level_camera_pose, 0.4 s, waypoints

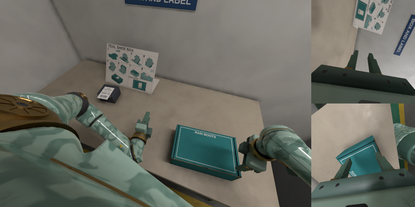R 346 529 152, 6 99 9, -51 10 -86, 72. L -42 542 366, 22 16 96, 4 -99 15, 30. Base. Head 35 50. Camera 1473, 0 77 64, 100 0 0
R586632288506599509449510414072 L490635341522516596504401515030 B500500500 E500500

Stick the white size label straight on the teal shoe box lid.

L454641356522515596504401515030
